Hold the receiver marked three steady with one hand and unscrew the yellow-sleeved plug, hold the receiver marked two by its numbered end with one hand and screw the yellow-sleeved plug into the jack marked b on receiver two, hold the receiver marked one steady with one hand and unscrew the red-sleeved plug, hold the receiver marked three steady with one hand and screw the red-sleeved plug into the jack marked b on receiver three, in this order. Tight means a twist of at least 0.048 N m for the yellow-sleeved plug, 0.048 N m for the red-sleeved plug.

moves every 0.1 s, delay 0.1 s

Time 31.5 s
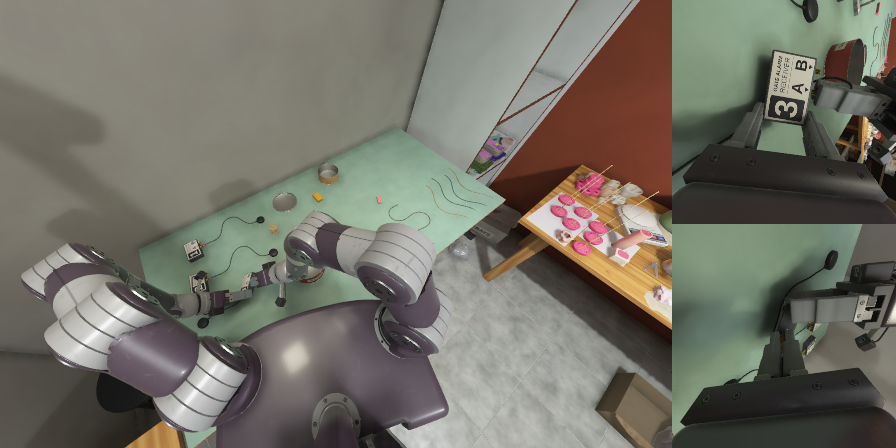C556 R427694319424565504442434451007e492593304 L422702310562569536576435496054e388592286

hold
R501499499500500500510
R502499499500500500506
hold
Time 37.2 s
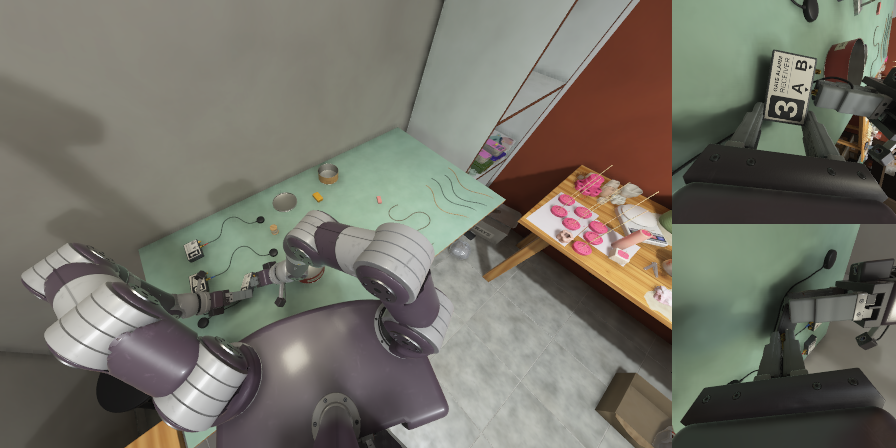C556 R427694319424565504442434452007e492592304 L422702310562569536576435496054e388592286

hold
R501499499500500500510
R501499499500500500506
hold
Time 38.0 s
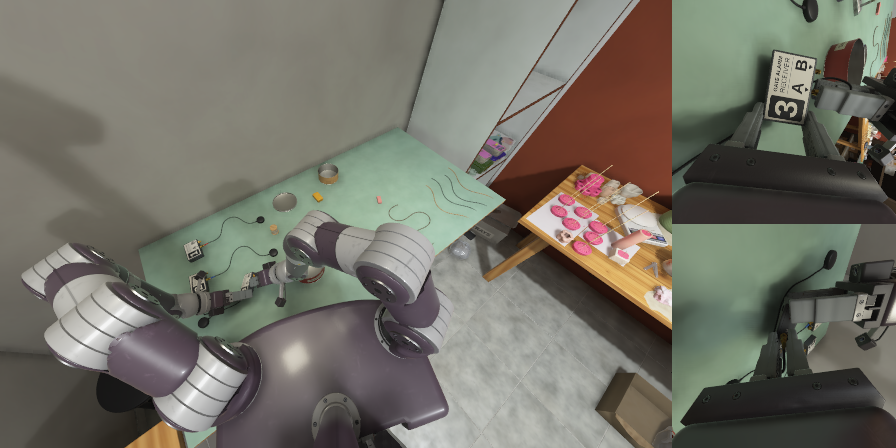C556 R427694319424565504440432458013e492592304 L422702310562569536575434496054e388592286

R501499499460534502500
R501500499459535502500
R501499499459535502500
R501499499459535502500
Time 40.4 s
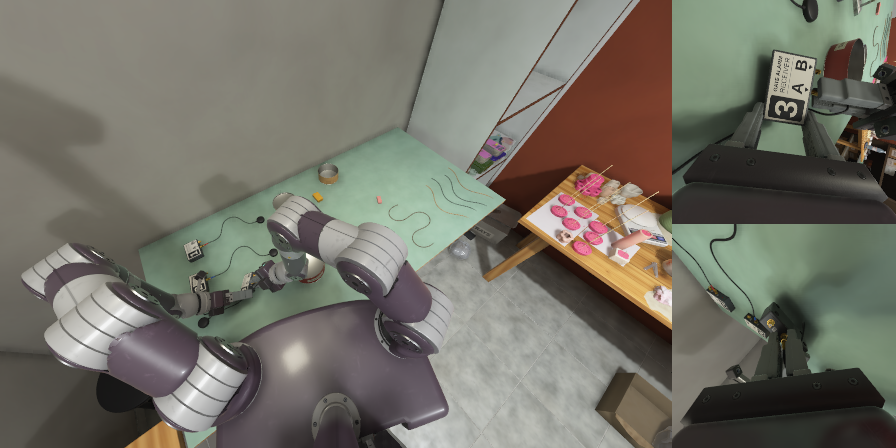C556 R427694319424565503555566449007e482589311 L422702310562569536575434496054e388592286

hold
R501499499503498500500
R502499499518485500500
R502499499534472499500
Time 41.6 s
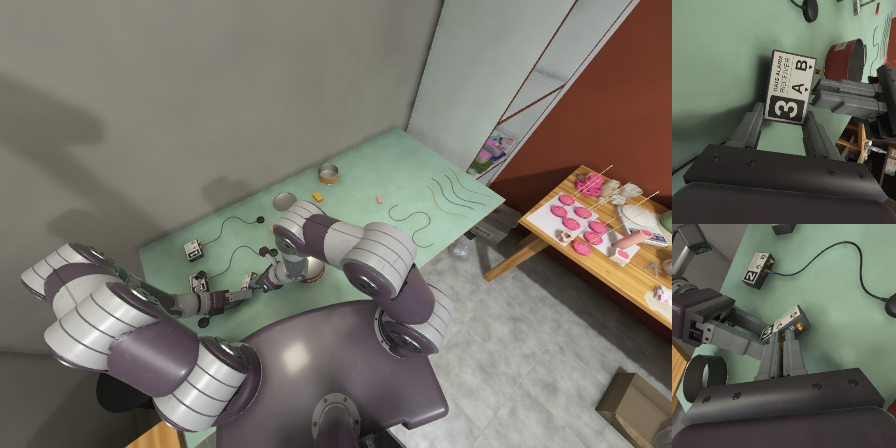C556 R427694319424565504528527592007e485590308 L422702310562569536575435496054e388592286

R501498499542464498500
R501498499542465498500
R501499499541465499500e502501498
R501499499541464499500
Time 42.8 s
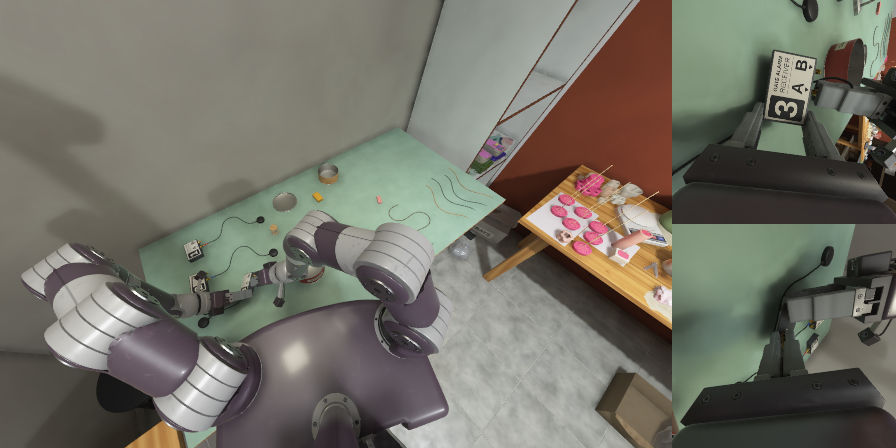C556 R427694319424565503441433455007e492592304 L422702310562569536576435496054e388592286

hold
hold
R501499499500500500510
R502499499500500500506
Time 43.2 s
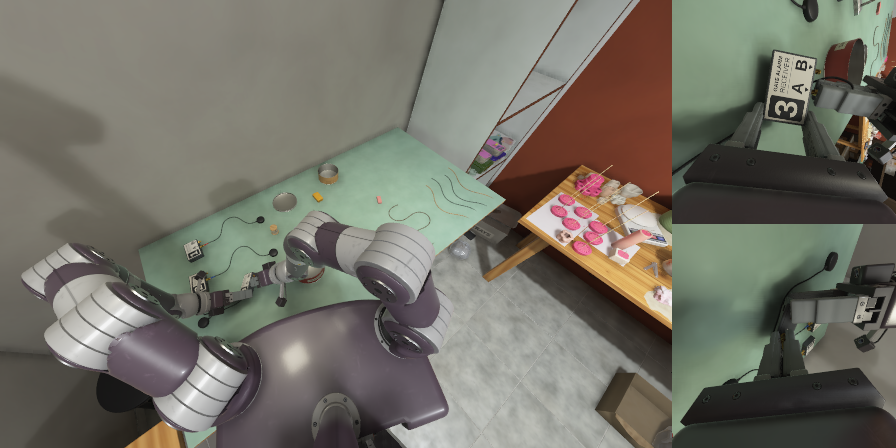C556 R427694319424565503442435451010e492592304 L422702310562569536576435496054e388592286

R502499499497503500500
R501499500482515501500
R501499500467528502500
R501499499460534502500
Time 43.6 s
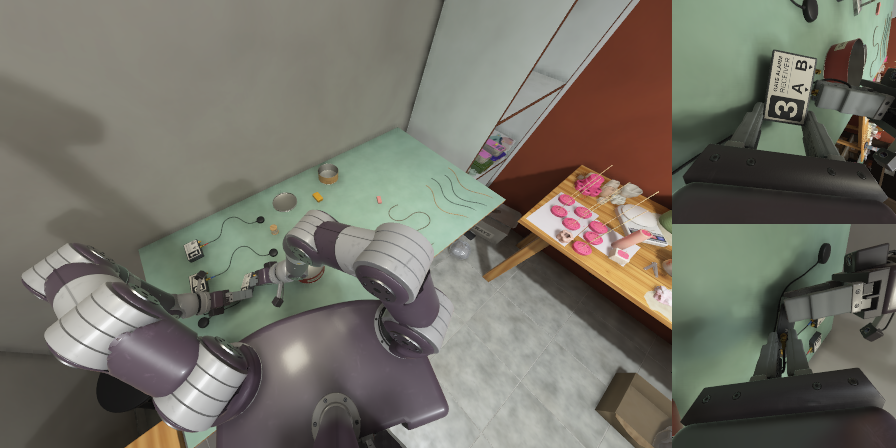C556 R427694319424565503437427474013e491592305 L422702310562569536575435496054e388592287

R501499499459535502500
R501499499459535502500
R501499499458536502500
R502499499458535502500
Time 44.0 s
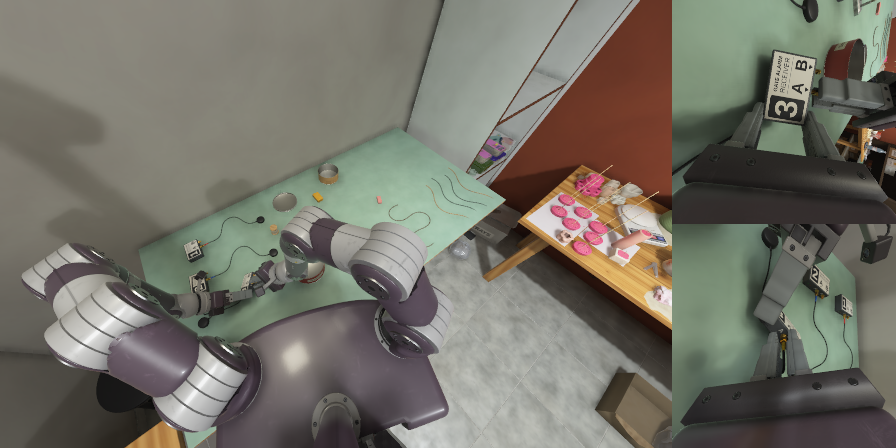C556 R427694319424565503447435555013e489591306 L422702310562569536575435496054e388592286

R502499499459535502500
R501499500459536502500
R500499500459535502500
R501499499459535502500
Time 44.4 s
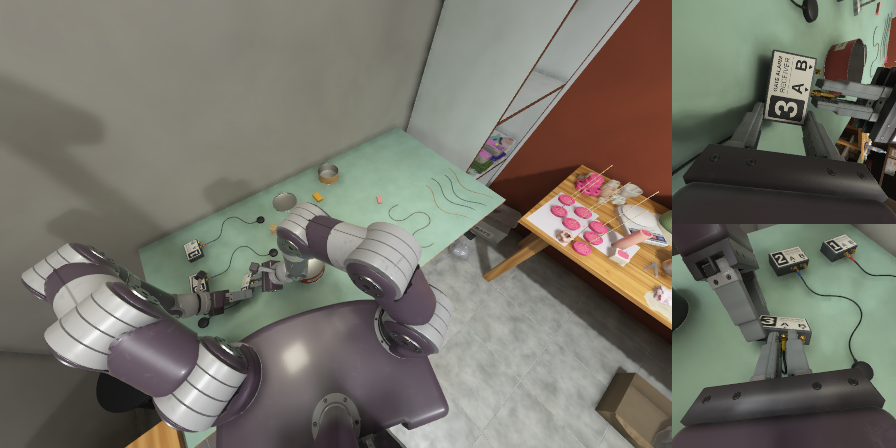C556 R427694319424565503492486599013e487590307 L422702310562569536575435496054e388592286

R502499499459535502500
R501499499459535502500
R501499499459535502500
R501500499459535502500
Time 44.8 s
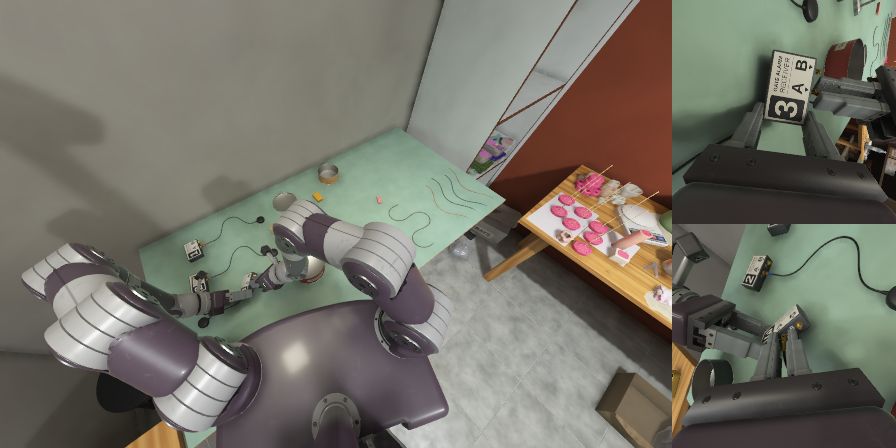C556 R427694319424565503543546578013e485590309 L422702310562569536575435496054e388592286

R501499500459535502500
R502499499459535502500
R501499499459535502500
R501499499459535502500
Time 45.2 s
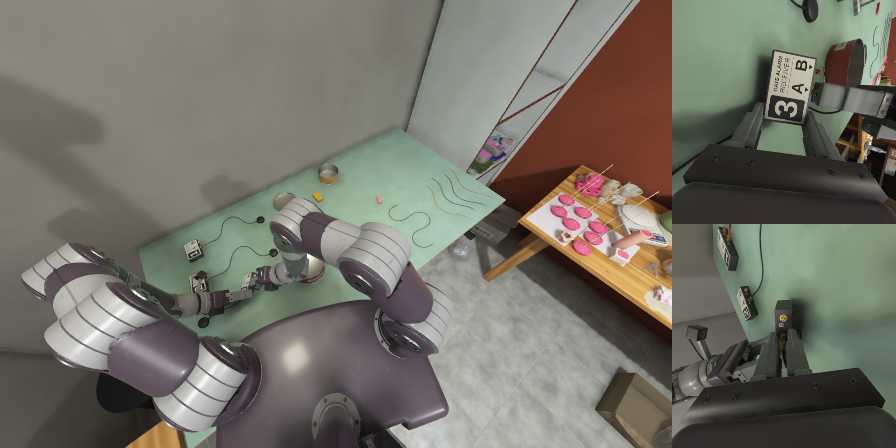C556 R427694319424564503565576505013e484590310 L422702310562569536575435496054e388592286

R501499499462532501486
R501499500477520501500
R501499500492507500500
hold
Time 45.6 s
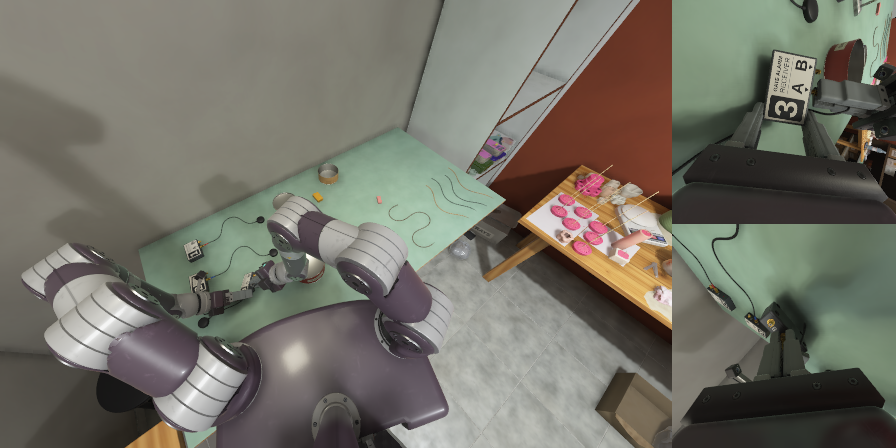C556 R427694319424565504554567449007e482589310 L422702310562569536575435496054e388592286

R502499499503497500500
R502499499518485500500
R502499500534472499500
R502498500540466498500
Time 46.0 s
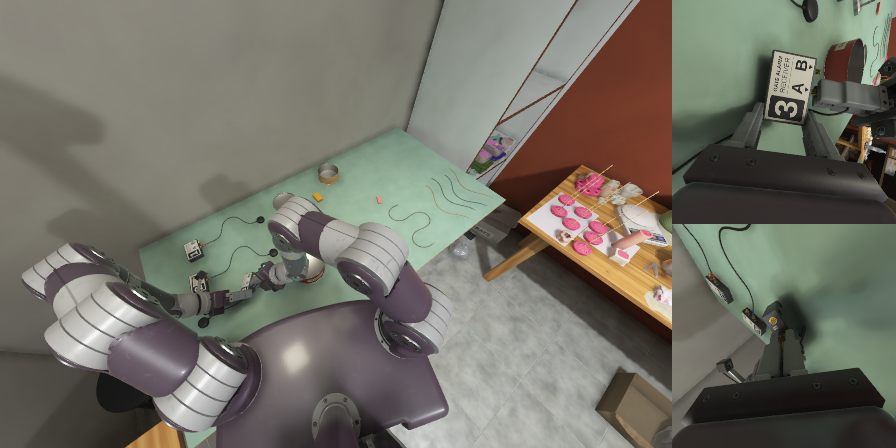C556 R427694319424565503561574471007e483589310 L422702310562569536576435496054e388592286

R501498500541465498500
R501498499541465499500
R502498499541465499500
R502498499541465499500
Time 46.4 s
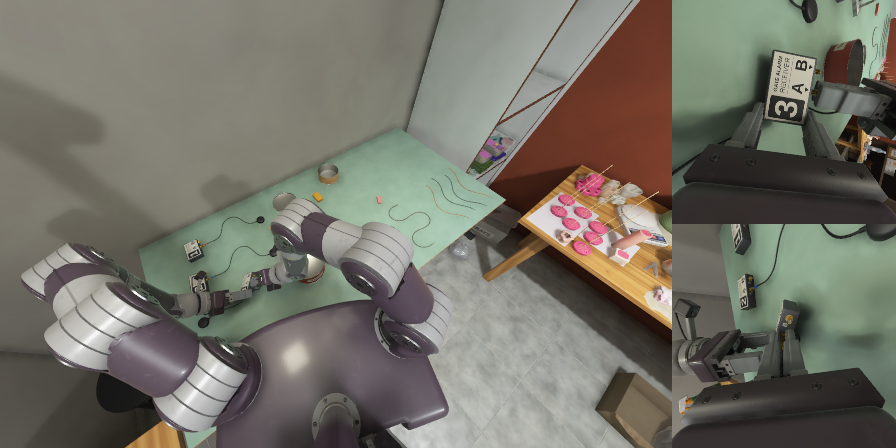C556 R427694319424565503557564551007e484589309 L422702310562569537575434496054e388592286

R502498500541465499500
R502498500541465499500
R502498499542465499500e502500499
R502498499541465499500
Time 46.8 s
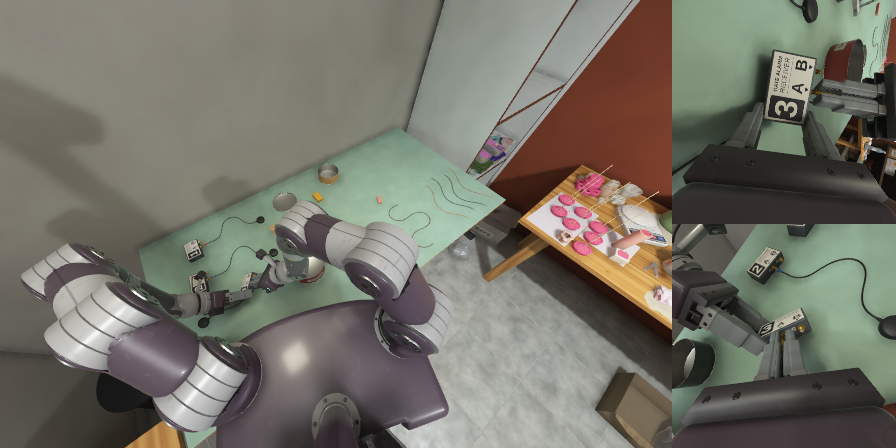C556 R427694319424565504515513598007e486590308 L422702310562569536575434496054e388592286

R501499499538467498500
R502500499523480499500
R502499499508493500500
hold
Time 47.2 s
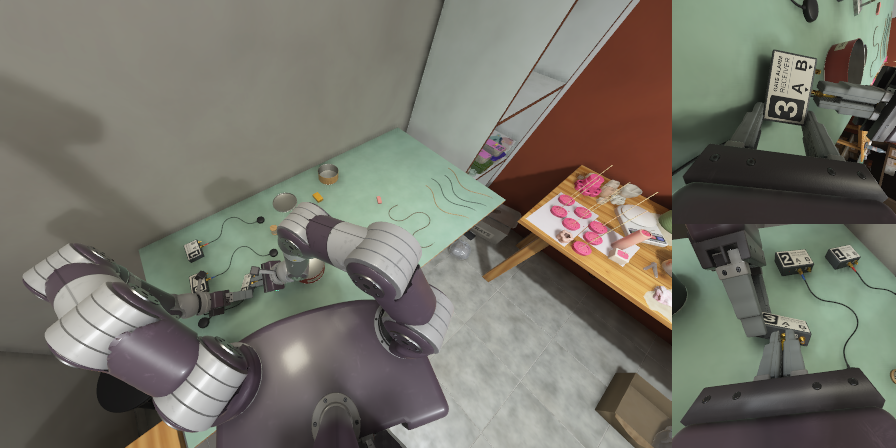C556 R428694319424565503478469592007e487590308 L422702310562569536575435496054e388593286

R501499499500500500500
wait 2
R502498500
R504496499
R509491498
R512487497
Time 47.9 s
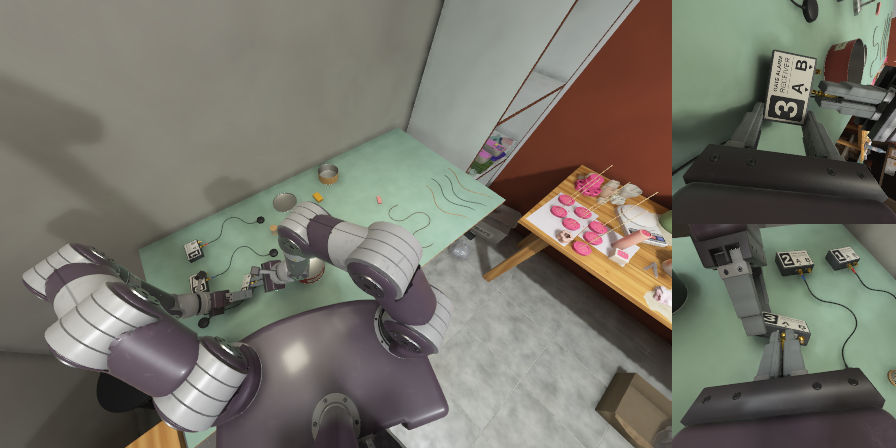C556 R428694319424565503477469592007e488590308 L422702310562569536575434496054e388593286

R512483492497502499500
R511481485492505498500
R506482479488508498500
R501485475485510497500 L501497499501501501500
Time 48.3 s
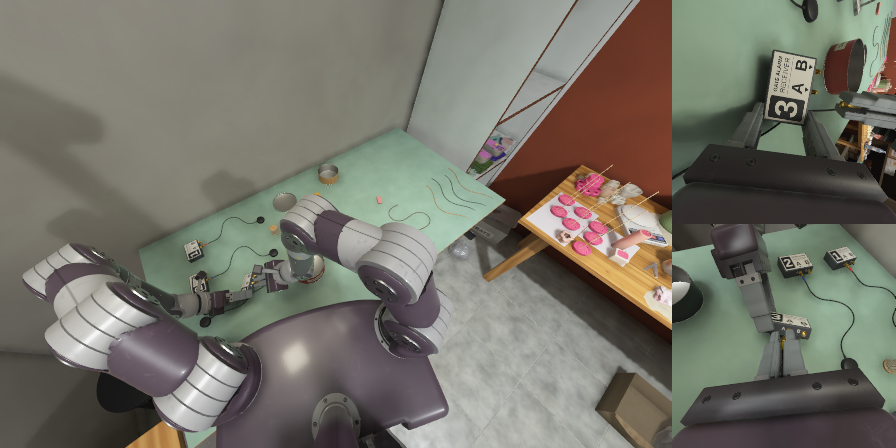C556 R433687315425566503481474595007e490582305 L422702310562569536575434496054e388593286

R500486473484510497500 L501489501501511504500
R500486474484510497500 L501481504501522506500
R500489481488508498500 L503478507502530508500
R501493488493504499500 L503479509504535510500
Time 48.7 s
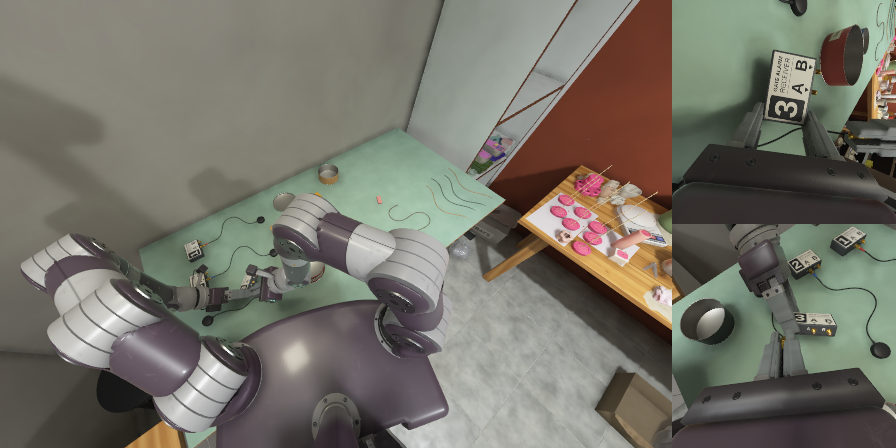C556 R433681305428570499496498600007e490574299 L422698311564572527577439482054e391587290

R501496494496502499500 L503483511505538510500
L503487512506538509500
L504490513508538507500
L505494514509537506500
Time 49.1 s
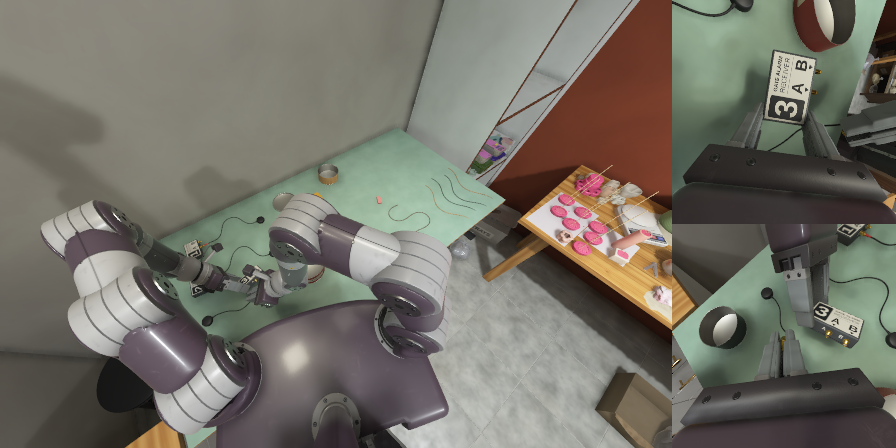C556 R433679301429571497500505600007e490571296 L422691315559581497562453438054e402578300

L506498515509537505500
L508501516510537504500
L510504517511536502500
L511508517511536501500
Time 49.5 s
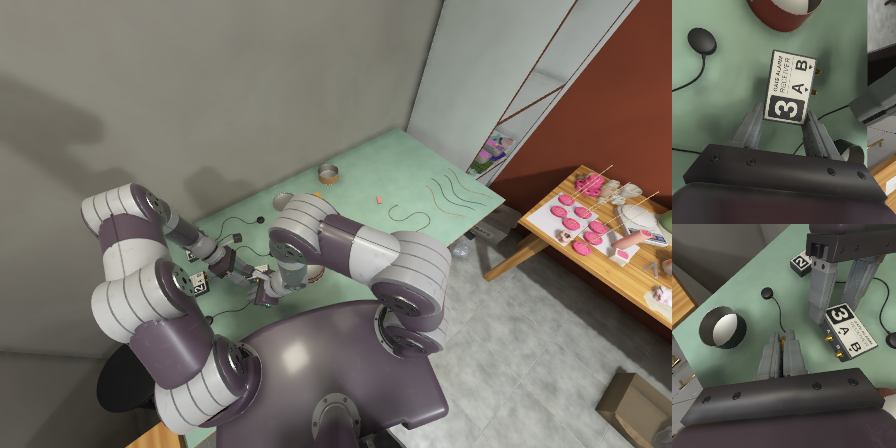C556 R433679301429571497500505600007e490571296 L425691323543587477512470405054e415578310

L512511516511536499500
L514513516511536498500
L514516515510533497500
L514516512508529496500
